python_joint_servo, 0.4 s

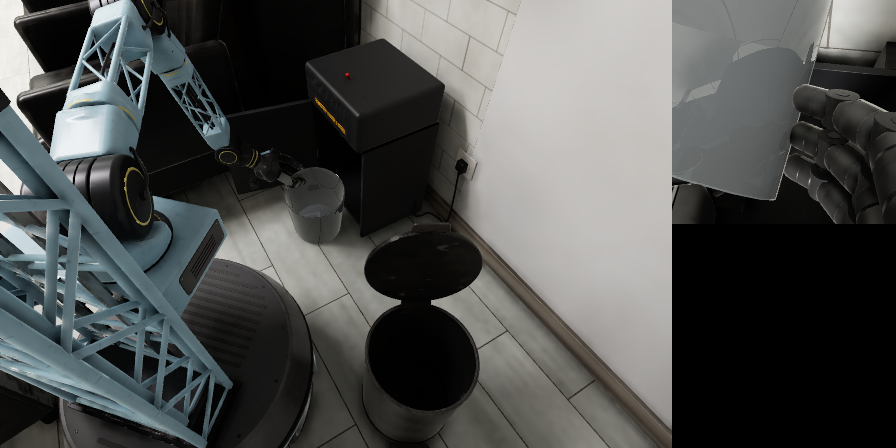R joints -27 77 -13 100 -89 37 74, 700 -41 207, 33 -68 -65, 82 56 -16, 0, tips 0 -10 173, 30 14 177, 0 13 177, -30 11 176. Torso joints 125. Camera -209 -479 1196, 59 20 -78, 28 -96 -3
arm.servo_j([-0.467, 1.347, -0.229, 1.753, -1.558, 0.638, 1.290])
arm.gripper.move(0.000)
arm.move_thumb(0.000, -0.010, 0.173)
arm.move_index(0.030, 0.014, 0.177)
arm.move_middle(0.000, 0.013, 0.177)
arm.move_ring(-0.030, 0.011, 0.176)
torso.move(0.125)

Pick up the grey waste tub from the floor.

arm.servo_j([-0.470, 1.323, -0.183, 1.826, -1.585, 0.688, 1.339])
arm.move_thumb(0.000, 0.007, 0.164)
arm.move_index(0.030, 0.002, 0.172)
arm.move_middle(0.000, 0.003, 0.173)
arm.move_ring(-0.030, 0.005, 0.173)
